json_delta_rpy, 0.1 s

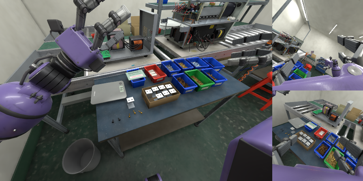R 425 -473 306, 76 45 -47, 51 -86 -1, 128. L 538 -92 415, 20 -88 43, -74 15 66, 128. Camera 227 -26 472, 64 -22 -74, -33 -94 0

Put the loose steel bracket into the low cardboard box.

{"left": {"position": {"x": -20.4, "y": -12.5, "z": -8.2}, "rotation": {"roll": 2.7, "pitch": -4.6, "yaw": -4.3}}}
